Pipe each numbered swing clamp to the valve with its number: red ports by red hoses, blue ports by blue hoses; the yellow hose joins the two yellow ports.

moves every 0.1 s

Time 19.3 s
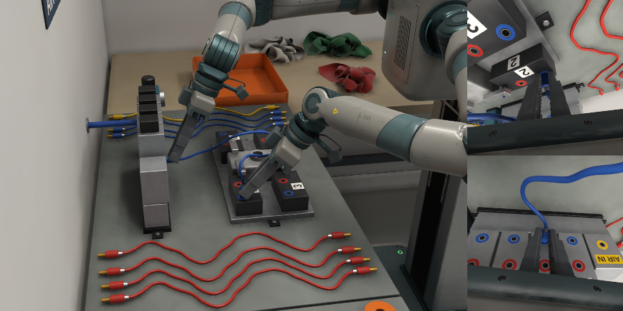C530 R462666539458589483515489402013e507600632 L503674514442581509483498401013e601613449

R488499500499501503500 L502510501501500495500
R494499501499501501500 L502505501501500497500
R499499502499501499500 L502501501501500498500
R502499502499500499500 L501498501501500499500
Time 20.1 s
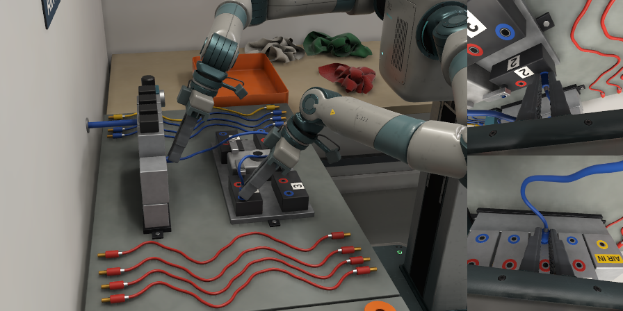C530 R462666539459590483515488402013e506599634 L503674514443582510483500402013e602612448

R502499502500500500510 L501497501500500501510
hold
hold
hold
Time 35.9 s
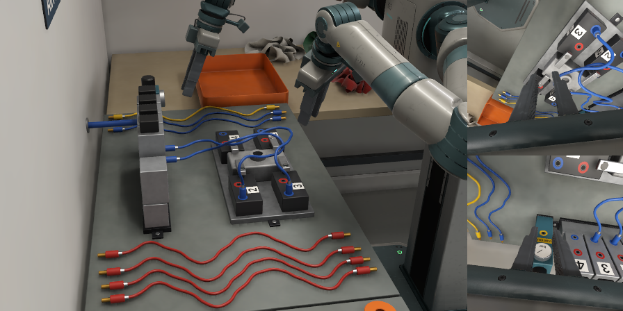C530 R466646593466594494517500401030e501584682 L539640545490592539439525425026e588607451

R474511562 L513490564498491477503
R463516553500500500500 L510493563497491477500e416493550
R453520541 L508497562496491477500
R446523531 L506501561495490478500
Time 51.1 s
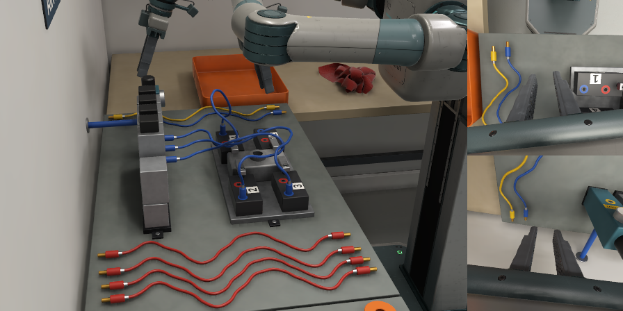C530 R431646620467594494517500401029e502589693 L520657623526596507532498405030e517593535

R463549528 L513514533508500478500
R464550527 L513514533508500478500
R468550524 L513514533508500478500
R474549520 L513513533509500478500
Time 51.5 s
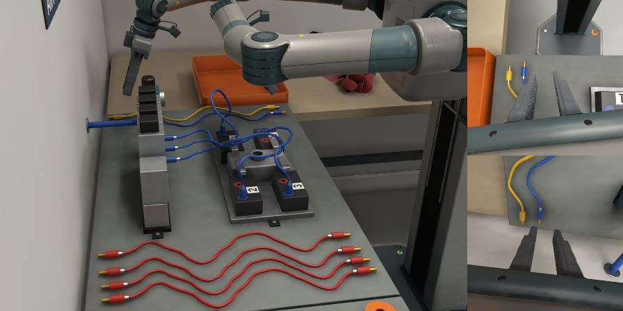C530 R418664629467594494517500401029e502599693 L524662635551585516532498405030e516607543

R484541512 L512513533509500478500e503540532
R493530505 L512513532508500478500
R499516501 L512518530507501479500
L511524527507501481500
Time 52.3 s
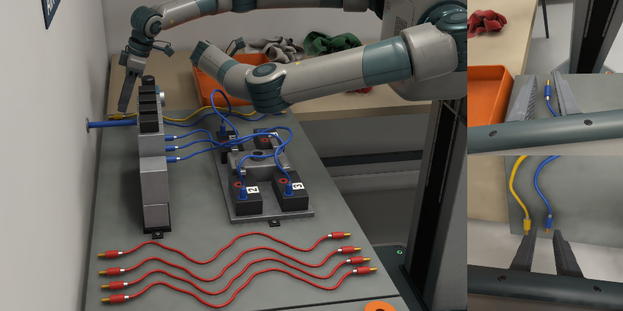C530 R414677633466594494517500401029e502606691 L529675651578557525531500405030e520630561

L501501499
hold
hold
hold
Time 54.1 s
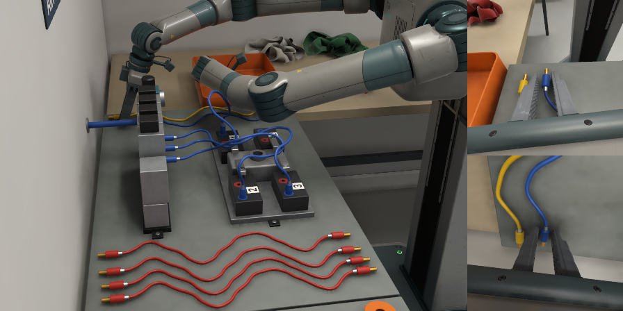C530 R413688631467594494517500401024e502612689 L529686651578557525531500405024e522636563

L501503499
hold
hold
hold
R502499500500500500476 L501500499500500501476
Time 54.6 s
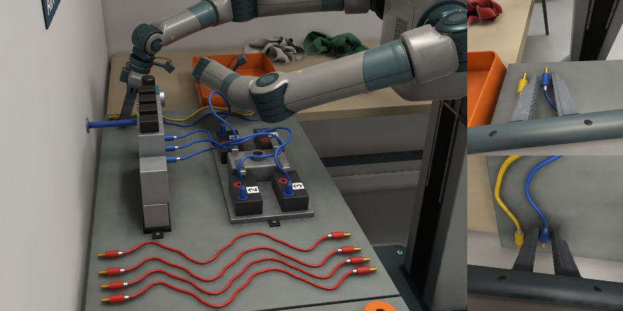C530 R413688631466594494517500401024e502612689 L529687651578557525531500405024e522637563

hold
hold
hold
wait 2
L501493499
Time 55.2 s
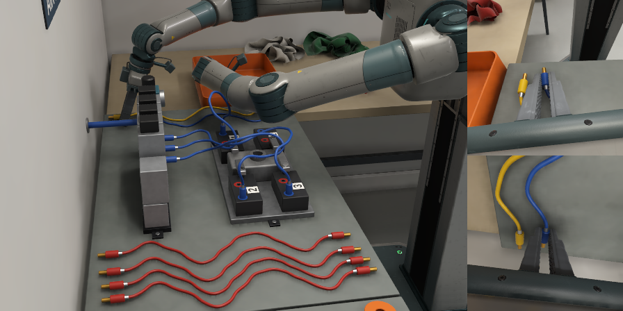C530 R414688631466594494517500401013e502612689 L529687651578557525531500405013e522637563

L501485499e496490498
R504493501 L502473496499500504500e492480490
R508485504 L504467492497499508500e489471483
R516472506 L507469488494499513500
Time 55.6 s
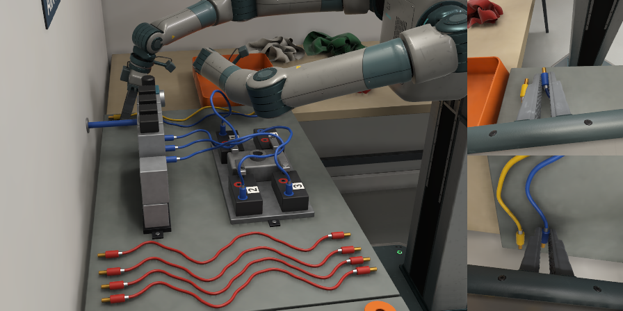C530 R414687632466594494517500401013e502611690 L529680651575561525531500405013e520631560

R524461505499499500500 L508477484492498517500
R533454496497500500500 L509485482491499520500
R539451485495500499500 L507489481490498521500
R543451474494500498500 L507491481490499521500
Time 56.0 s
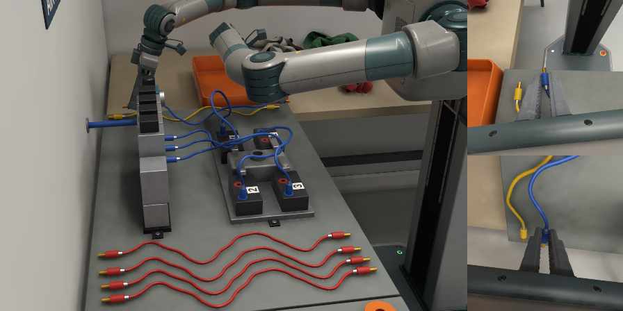C530 R424673631466594492517497401013e504604701 L532674645560578519533497406013e517618551

R545452468493500498500 L507492480490498520500
R546453466493500498500 L507492480490499520500
R547453464492500498500 L506491480490498521500
R547455462492500498500 L505491480490498521500
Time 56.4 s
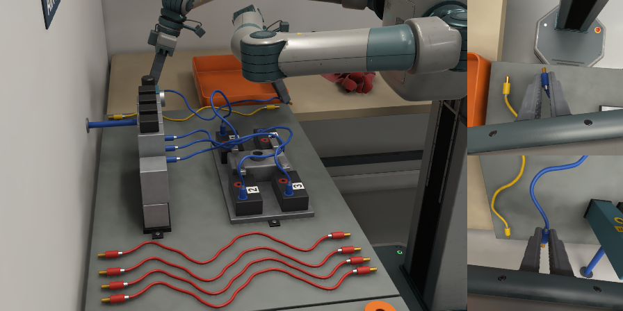C530 R438658621467593484517489402013e505597705 L534672639539592509536494407013e515605548

R546457459492500499500 L504490479490498521500
R544462454492499499500 L503489478490499521500
R541466448492499498500 L501488477490499521500e503455508
R538473443492499498500 L498487475490498521500
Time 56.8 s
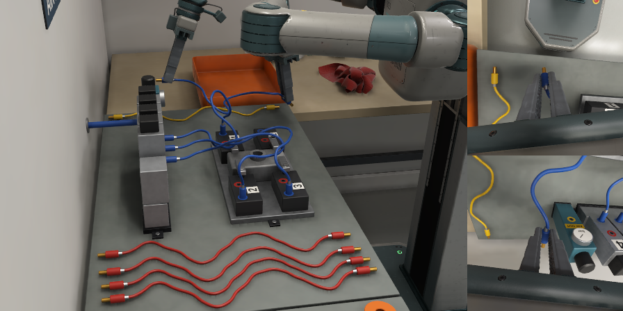C530 R453644607468592475517480403013e504592702 L535668632515599499540493409013e515590550

R535479438491500498500 L496486473490498521500
R531485435491500498500 L493485471491498521500
R528490432491500498500 L491483469491499521500
R525496431492500499500 L485481466491498522500
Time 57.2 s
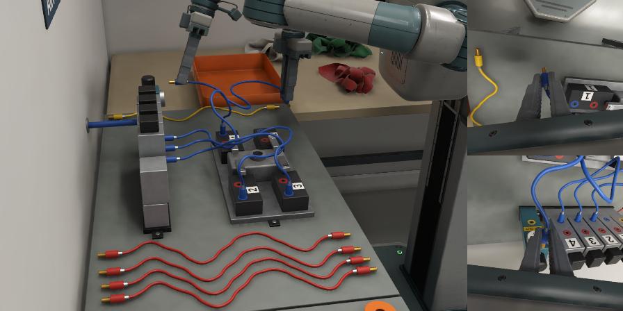C530 R464639585471590466516470406013e502590690 L533664623490599488544493410013e518576552

R522501429492500499500 L480479461491498522500
R519504428492500499500 L473477457492498522500
R516507429492500499500 L468476453492498522500
R515508429492500499500 L466484452492498521500
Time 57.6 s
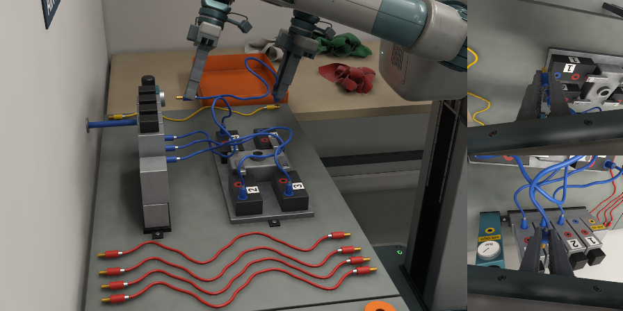C530 R470639565472587460515463409013e500593672 L526657611469593479547496412013e521564550

R515509429492500499500 L468496456493499519500
R514511430492500499500 L478516470495499514500
R512516433493500499500 L489532484
R505529444494500499500 L498534495e491525508
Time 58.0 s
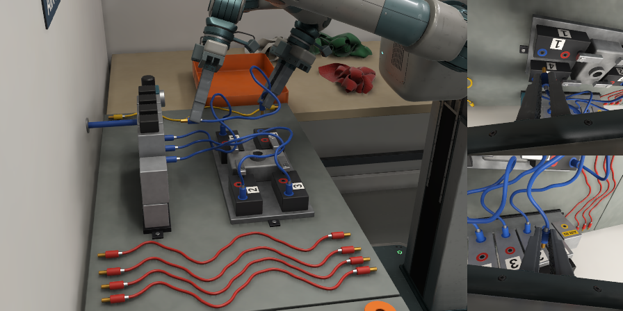C530 R475643540474584452514455412013e501598654 L516658597451583472549499413013e521564547

R497542457495500500500 L500525500
R490552475 L501512501
R487552488
R488541497
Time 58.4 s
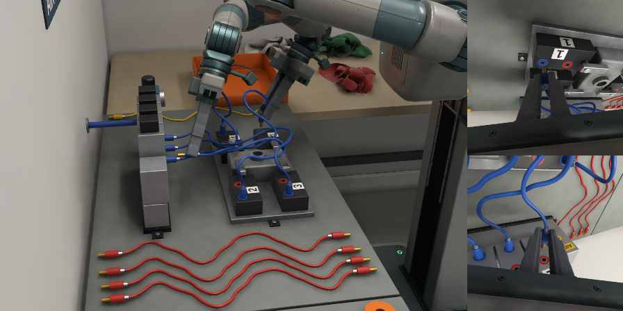C530 R473659526474582448514450414013e504608645 L515666597450582471549499413013e520569549

R491527500
R496513501
hold
hold
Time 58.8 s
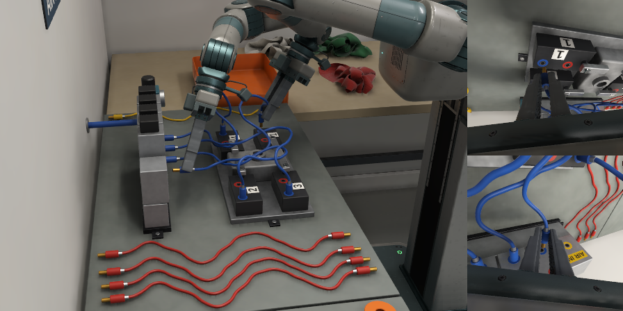C530 R471667525474581448514450415013e504613644 L515666597450582471549499413013e520569549

hold
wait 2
R500499502 L501500502
hold
R500499502
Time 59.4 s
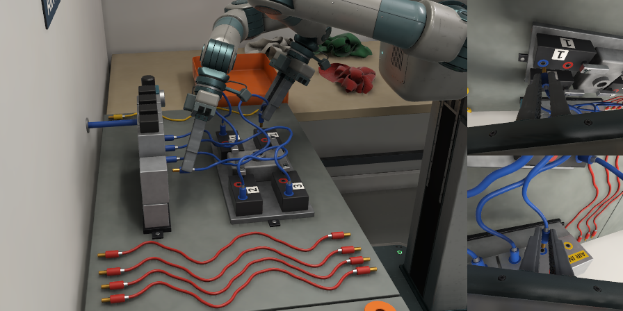C530 R471667526474581448514450414013e504613644 L515666597450582471549499413013e520569549

hold
hold
hold
R498500500500498498500 L500502500
R495500498500497497500 L500506500
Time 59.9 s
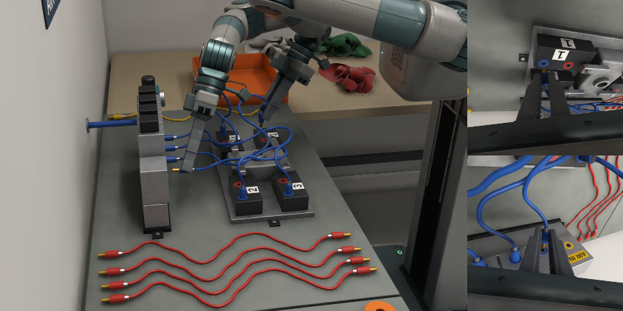C530 R471667526474582448514450415013e504613644 L515666597450582471549499413013e519569549

R492500498500497497500 L500508500
R492499498 L501509500
R493498499 L501508500501500501500
R493498499 L502507501
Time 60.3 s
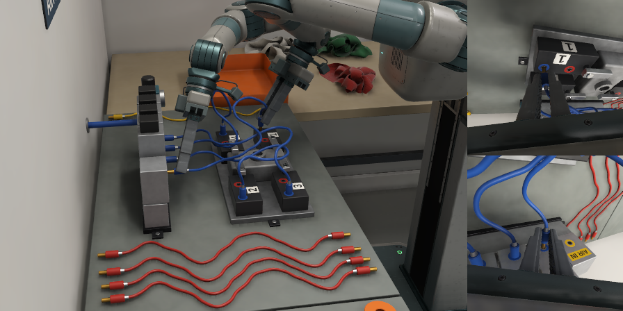C530 R467667525478582448515450415013e505613643 L515670597450582471549499413013e519572550

L502506501
hold
L500502500
L500502500500500499500
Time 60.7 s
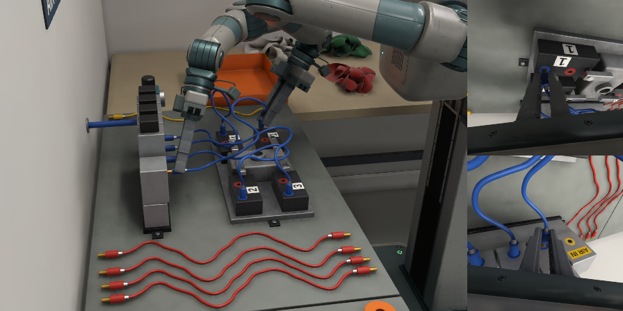C530 R467667525479582448515450415013e505613642 L515671597449581472549500413013e518573550

hold
hold
R495499500 L500506500
R491499499500501501500 L500510501
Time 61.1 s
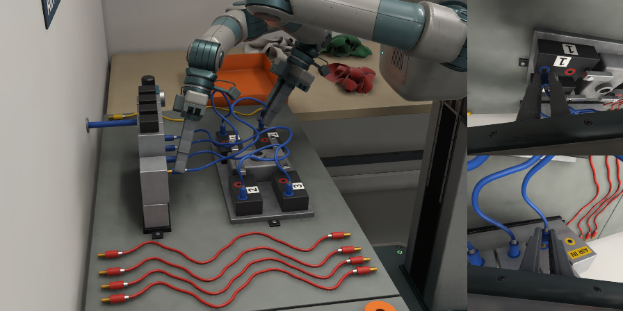C530 R467667525479582448515450415013e505613642 L515671597450582472549500413013e518573550

R487500498499502502500 L500513501501500498500
R485500498499503504500 L500515501
R484500498499503505500 L500515501502500497500
R482500497499503505500 L500518500502501496500
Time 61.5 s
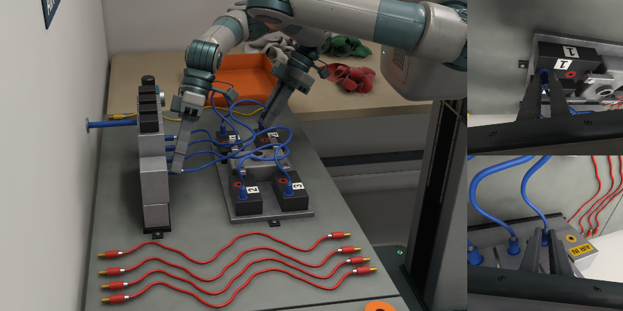C530 R464667524477582448514450415013e505613640 L515672597449581471550500413012e518575551

R482500497499502505500 L500519500503501495500
R482499497498502505500 L500520500
hold
R483499498 L501515501
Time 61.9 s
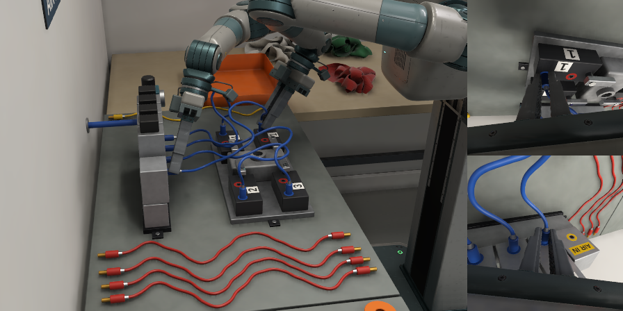C530 R464667524476582448515450414013e506613639 L515673597450581471549500413012e518576550

R488499499498502503500 L501511501502500496500
R494499500499500501500 L501506501501500497500e500499498
R499499501499500500500 L500502501501500498500
R502499501500499499500 L500498500501500499500
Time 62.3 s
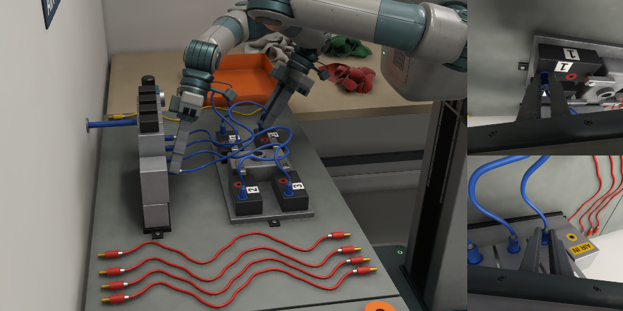C530 R464667524477582448515450415013e505613640 L515674597450582471550500413013e518575551

R503499501 L500497500
hold
hold
L500497501500501501500
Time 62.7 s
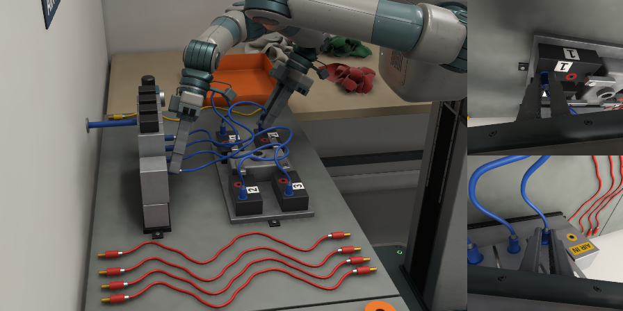C530 R464667524478582448515450415013e505613641 L515673597451583472550500413013e518575550

hold
hold
R502499501500500500510 L500498501500500501510
hold
R502499501
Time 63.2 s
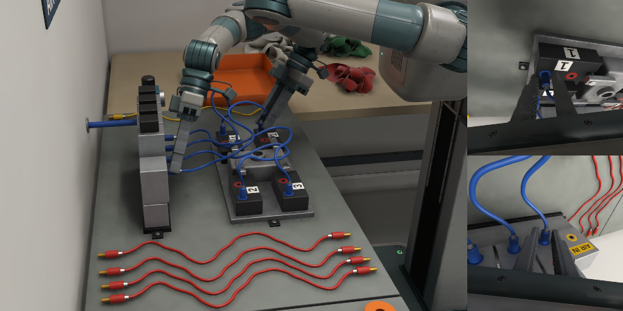C530 R464667525478582448515450415023e505613641 L515673597451582472549500413023e518575550

hold
R502496502
R503490505 L501499500
R505478510 L502496501
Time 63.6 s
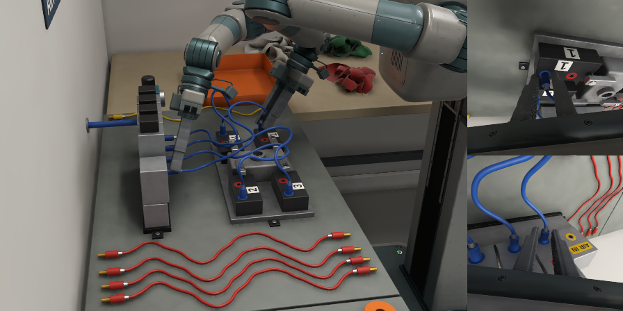C530 R465665525478582448515450415023e505612642 L515673597451582472549500413023e518575550

R507465515 L505491503
R508454521 L509480505
R508448527501500500500 L514468507
R508453539502500500503 L514455509
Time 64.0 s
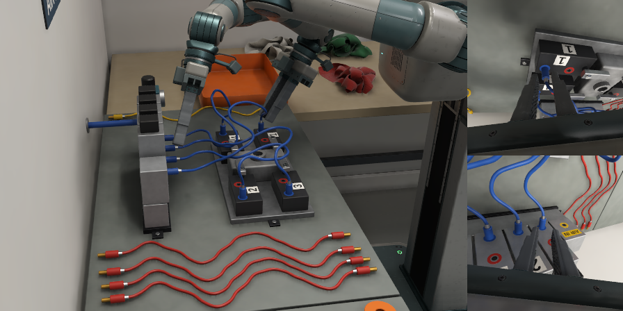C530 R467651532477582448515450415024e502605649 L518666599450582472549500413023e519571551

R508462551503500501500 L512446510e513459499
R508472561503500501500 L508446519500501498503
R508478566503500501500 L505454534500502495500
R507481568503500501500 L503469550501504491503
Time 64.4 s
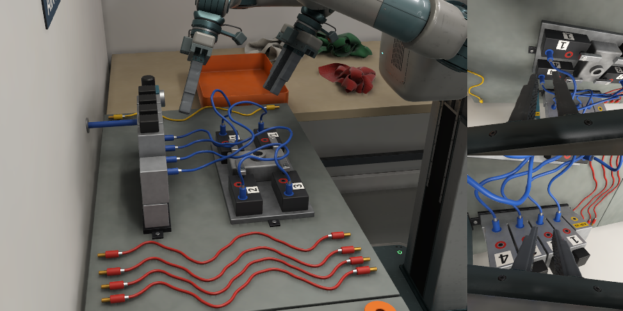C530 R469641552475583451515453413026e500597666 L520649606453584473548499412029e523558553

R506483568504500501500 L502484561502505489500
R501486569505500501503 L502497565504506487500
R496491569506500502500 L503509565505507485500
R489497568507501502500 L504518561506509483500
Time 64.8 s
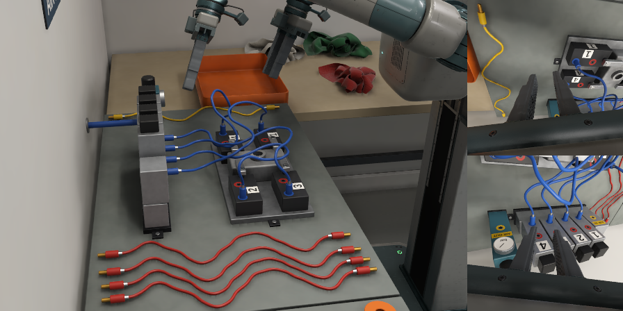C530 R468637576473585455516458411029e501593686 L521648628465592479541495409029e523560563

R482502566507501502500 L504524556507510482500
R475508563508501502500 L504528550508510481500
R468513560508500503500 L504531545509510481500
R464518556509501503500 L505533542509510481500
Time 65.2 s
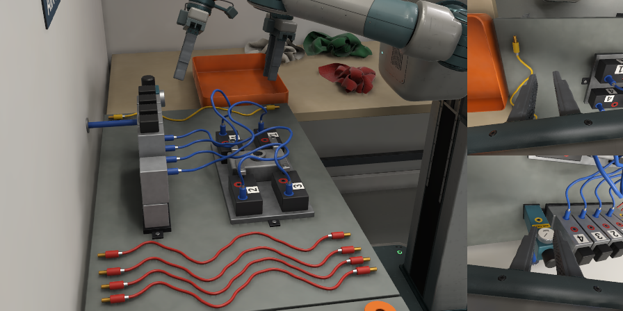C530 R459639597470588462517466407029e504593701 L522658645485598490529495405029e519574569

R460521553509501503500 L506533540509510481500e493547511
R457524549510501504500 L505535537508509483500
R455526547510501504500 L505538533507508485500
R453527544510501504500 L504537523505506489500
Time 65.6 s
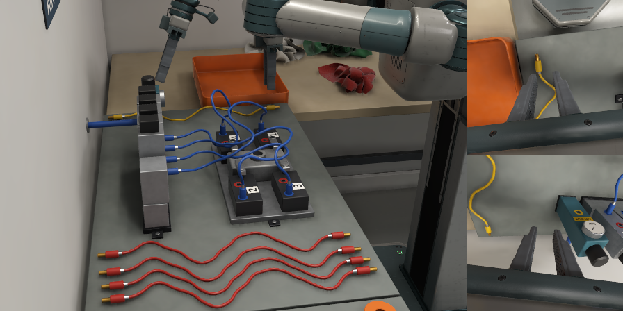C530 R446647612467590471517476405029e506596707 L523668657503600499520498402029e518590574

R452528542509501504500 L503531513
R451528540509501504500 L502520504
R452529540509501504500 L501510500
R452528540509501504500
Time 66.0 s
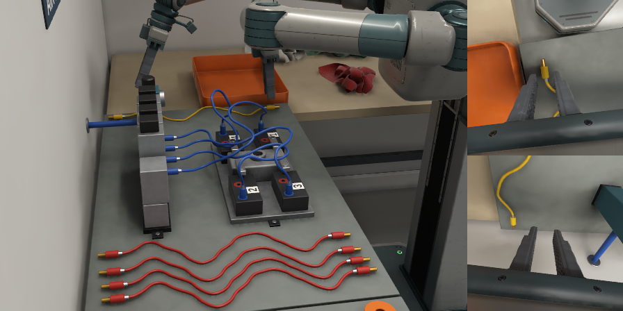C530 R429657627464591481517486402029e506599707 L523677660509600501517499401029e517598576

R452528540510501504500
R455530538509501504500
R460534532508501504500
R471535524506501503500
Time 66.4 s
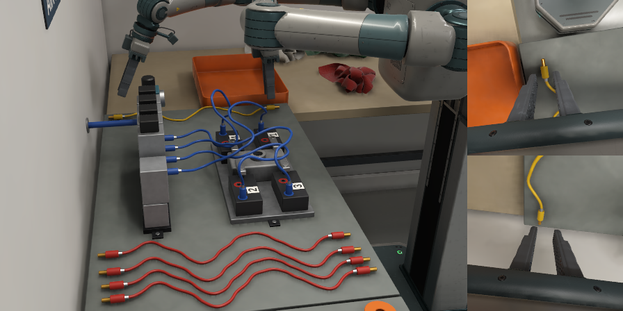C530 R411669641460591491516498401029e504603702 L523677660508600501517500401029e517598576

R484530512
R495519504
R500510499
hold
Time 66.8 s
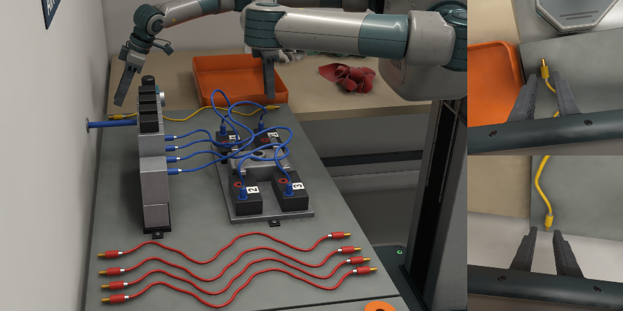C530 R409676643459591493516500401029e504608700 L523677660508600501517500401029e517598576

R502500499500500501500
hold
hold
R501498499
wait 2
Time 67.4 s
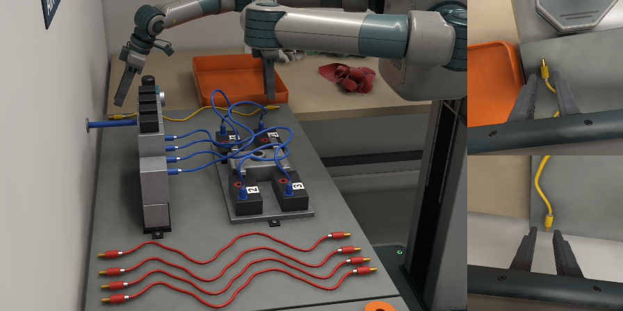C530 R409676643458591493516500401029e504608700 L523677660508600501517500401029e517598576

R502498498
R502497497 L502499498
hold
hold
hold
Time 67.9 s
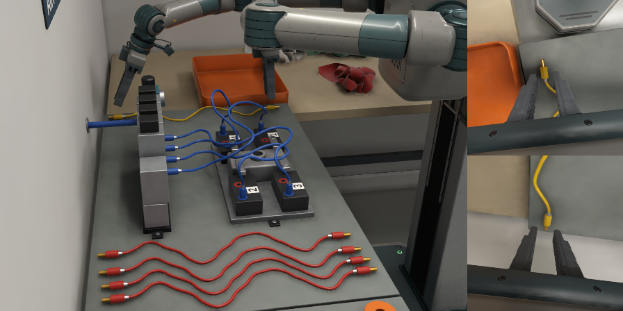C530 R409676642458591493516500401029e504608700 L523677660508600501517500401029e517598575

hold
R501506499500500500495 L501505500500500500495
R500514498 L501513500
R500525497 L501524500501500500500
R500530497 L501529500
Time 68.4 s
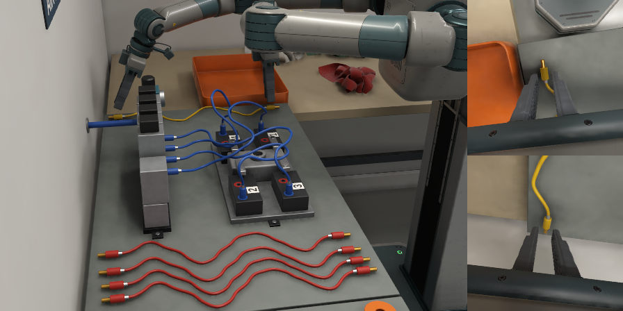C530 R409679642458591493516500401024e504610699 L523680660508600501517500401024e517600576

R501527498 L501526500
R501518499 L501518500
R502509499 L502509500
L501504499500500500500
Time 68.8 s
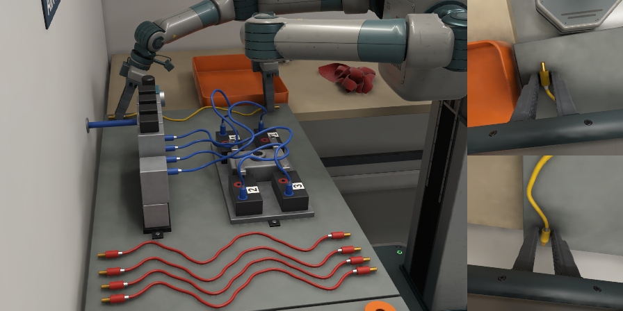C530 R408688642458591493516500401024e504614698 L523689661509600502517500401024e518605576

L501500499
L501500499
hold
R501500499500500500476 L501500499500500500476
